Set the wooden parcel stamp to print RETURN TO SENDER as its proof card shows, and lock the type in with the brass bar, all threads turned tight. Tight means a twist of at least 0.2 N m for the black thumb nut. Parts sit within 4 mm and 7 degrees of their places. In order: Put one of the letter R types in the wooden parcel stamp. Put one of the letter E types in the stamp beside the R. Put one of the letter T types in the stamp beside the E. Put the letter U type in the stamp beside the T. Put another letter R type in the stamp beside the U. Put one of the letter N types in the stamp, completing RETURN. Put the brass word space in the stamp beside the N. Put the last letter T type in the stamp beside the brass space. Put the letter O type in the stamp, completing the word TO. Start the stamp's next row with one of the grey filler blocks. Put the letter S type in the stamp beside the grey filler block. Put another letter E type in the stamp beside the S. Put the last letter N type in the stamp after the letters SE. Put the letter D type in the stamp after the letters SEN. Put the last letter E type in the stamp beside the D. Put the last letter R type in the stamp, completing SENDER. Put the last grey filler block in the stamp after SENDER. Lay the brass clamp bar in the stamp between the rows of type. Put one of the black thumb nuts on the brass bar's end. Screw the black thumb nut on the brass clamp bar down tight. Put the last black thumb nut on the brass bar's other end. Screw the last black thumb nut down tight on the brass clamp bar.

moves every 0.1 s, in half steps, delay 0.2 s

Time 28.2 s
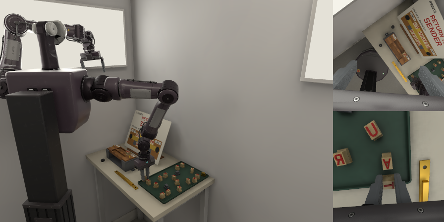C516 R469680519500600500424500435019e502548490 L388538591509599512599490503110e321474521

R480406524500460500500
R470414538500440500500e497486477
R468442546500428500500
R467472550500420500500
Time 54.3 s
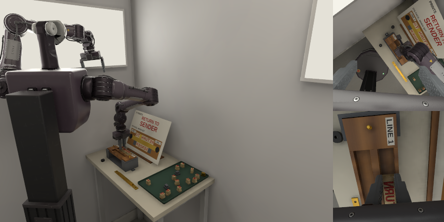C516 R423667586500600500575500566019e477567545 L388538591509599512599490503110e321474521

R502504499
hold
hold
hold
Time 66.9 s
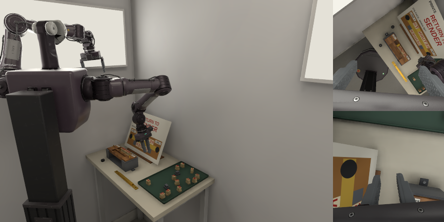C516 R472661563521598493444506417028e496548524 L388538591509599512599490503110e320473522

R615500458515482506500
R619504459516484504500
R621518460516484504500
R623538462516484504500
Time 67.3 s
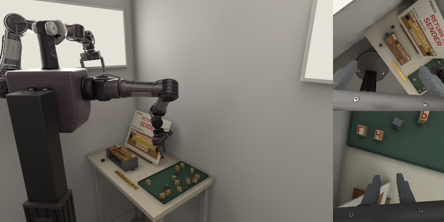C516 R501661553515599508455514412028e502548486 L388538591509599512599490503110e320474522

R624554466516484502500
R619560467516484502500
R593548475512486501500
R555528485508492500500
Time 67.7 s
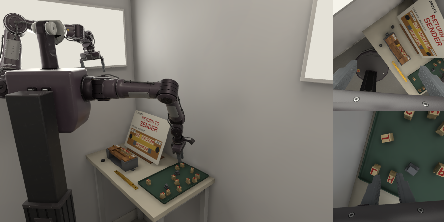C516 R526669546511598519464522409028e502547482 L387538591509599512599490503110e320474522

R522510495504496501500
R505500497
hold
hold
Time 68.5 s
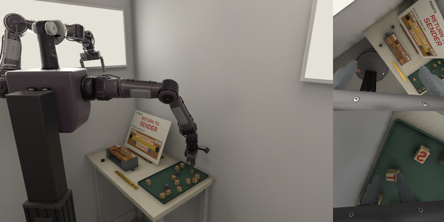C516 R541677542508596526470527408028e502549490 L387538591509599512599490503110e320474522

R498522500
R498520500
R499514498
R497508497500500498486
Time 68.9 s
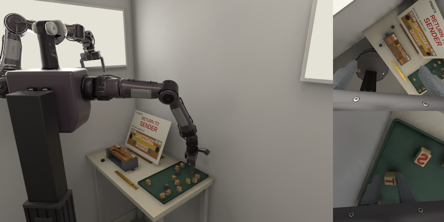C516 R541681542508596526470527408028e502550494 L388538591509599512599490503110e320474522

hold
R499498498
hold
hold
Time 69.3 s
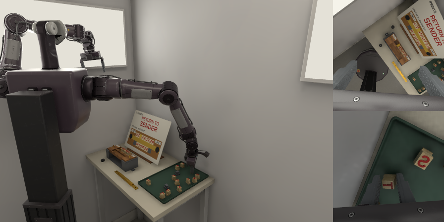C516 R541683542509596526470527408028e502552496 L388538591509599512599490503110e320474522

hold
R499496498500500500491
R497484497
R494468499502498500500
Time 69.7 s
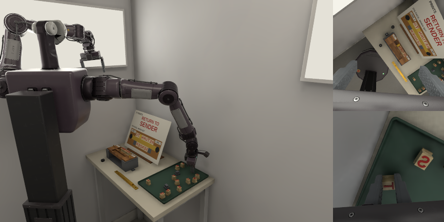C516 R541683542509596526470527408020e502552496 L388538591509599512599490503110e320474522

R484438500500492498500
R468414506497484495500e497464429 Le505502503
R428404515494466492500
R391412525488446489500
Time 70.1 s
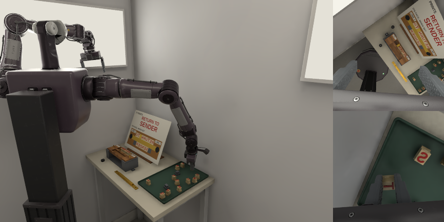C516 R539674543509596527475528407019e502546484 L388538591509599512599490503110e320474522

R374438537487434486500
R369470540486430488500
R368490542486428488500
R371498540488428489500
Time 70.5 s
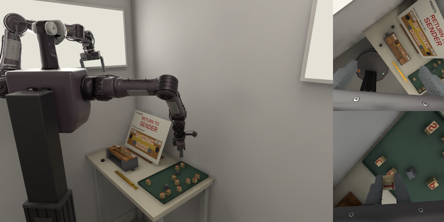C516 R519658548508597523510522403019e501542476 L387538590509599512599490503110e320474522

R373498541488428491500
R375498541488430491500
R376498544490430491500
R377498546489430493500e494534601
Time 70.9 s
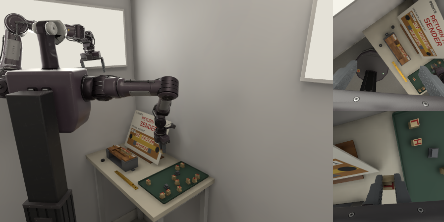C516 R487657559505599516567508427019e502547491 L388538591509599512599490503110e321474522

R379498549489428495500
R384498552491428494500
R387500550491430496500
R388498553492430498500e447520617
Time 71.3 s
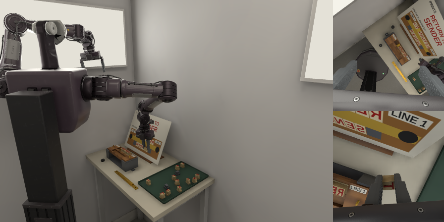C516 R461657569503599510596500473019e499554514 L387538591509599512599490503110e320473522

R388498553492428498500e436506616
R392498556492430498500
R398498555492432500500
R407498551494436501500
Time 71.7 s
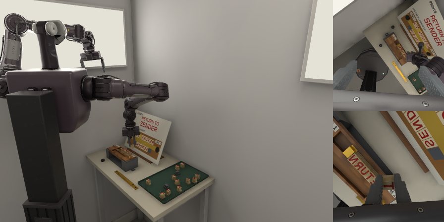C516 R436658582501600505596497528019e485557539 L388538591509599512599490503110e321473521

R433500537496454501500
R462500520498476501500
R486498507500490502500
hold
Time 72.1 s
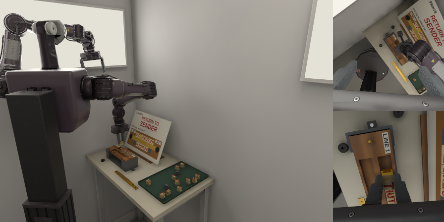C516 R420658591500600500578500563019e473558551 L387538591509599512599490503110e321473521

R499498498502500500500
R499500498
hold
R498502500
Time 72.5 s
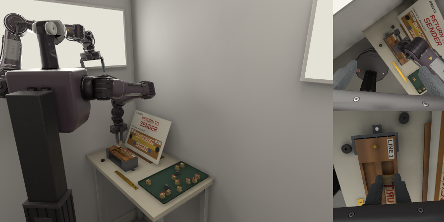C516 R418658592499600500575500566019e472558552 L388538591509599512599490503110e321473521

R496514499
R494530499500500502500
R496534499
R499532498
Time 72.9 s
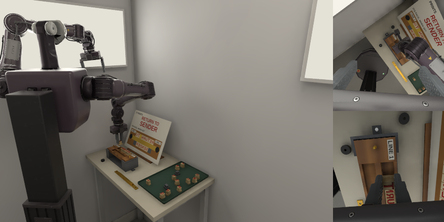C516 R418660593499600500575501566019e471560552 L387538591509599512599490503110e321474521

R499524498
R499518494
R501510494
R503506495
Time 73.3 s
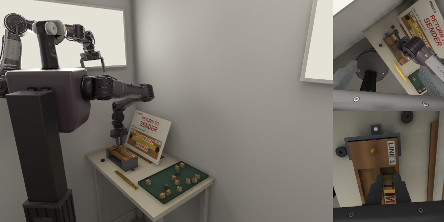C516 R418667593499600500575501566019e470563552 L388538591509599512599490503110e321473521

R503504497
R500504498
hold
hold
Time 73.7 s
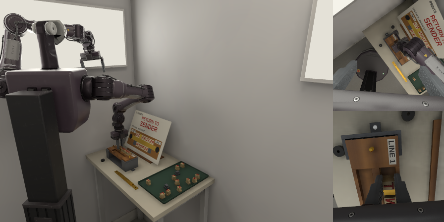C516 R418669592498600500575501566019e470564552 L387538591509599512599490503110e321473521

R500500498500500498510
R500500498500500498509
hold
hold
hold
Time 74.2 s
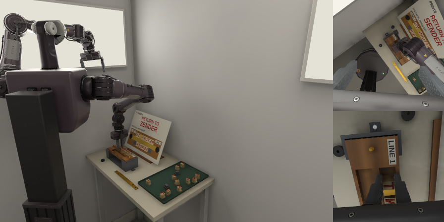C516 R418669592499600500575501566019e470564552 L387538591509599512599490503110e321474522

hold
R497496497
R497486497
R499474498
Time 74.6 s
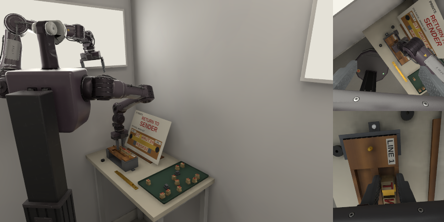C516 R419669592499600500575501566028e470564552 L388538591509599512599490503110e321474521

R511466490500506502500
R526464478500514502500
R559476455500528500500
R588490435500540498500
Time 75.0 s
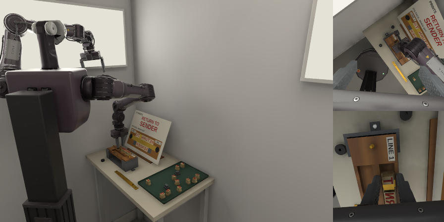C516 R419665591498600500576501565028e473562551 L387538591509599512599490503110e321473521

R601498426498546500500
R603500422498550500500
R603498424500550500500
R601498424500548500500
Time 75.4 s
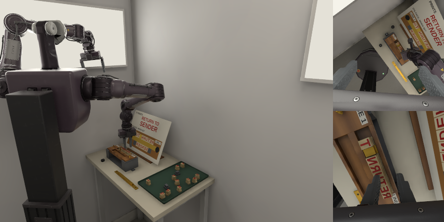C516 R440662577499600500593501537028e492558530 L388538591509599512599490503110e321473521

R603498424499548498500
R603498424499548498500
R603498424500548500500
R603500422500548500500
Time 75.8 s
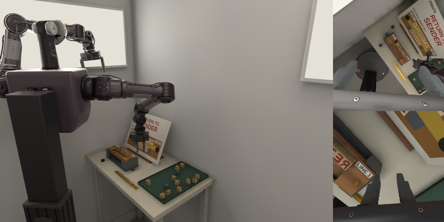C516 R464661560499600500600501499028e501552505 L388538591509599512599490503110e320474522

R605498423498548500500
R603498424498548500500
R603500424500548498500e493478428
R603504426500548498500e491484436
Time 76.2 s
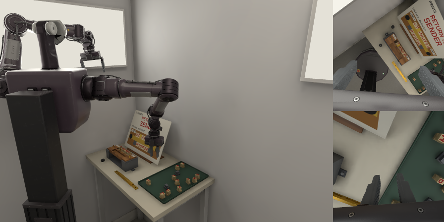C516 R484662546499600500594501467028e502546489 L388538591509599512599490503110e320474522

R603522426500550498500
R603542424500548498500
R601556426500546500500
R592558434500542500500
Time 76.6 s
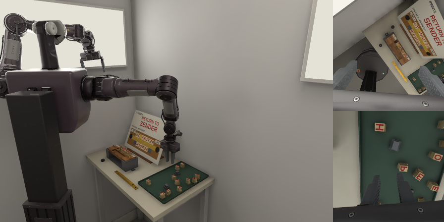C516 R511666527500600500572500431028e500542476 L387538591509599512599490503110e320474522

R565542452500530498500
R536520472500518498500
R514506487
hold
